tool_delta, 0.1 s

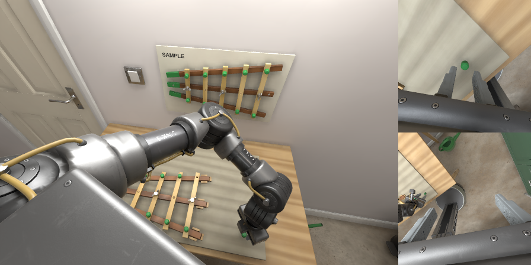R 519 241 65, 0 100 0, 84 0 -54, 110. L 171 714 183, 0 100 0, 30 0 -95, 31. Base. Head 33 47. Camera 781, 0 73 69, 100 0 0

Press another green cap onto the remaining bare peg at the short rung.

R500500500 L500500509500500500500 B500500500
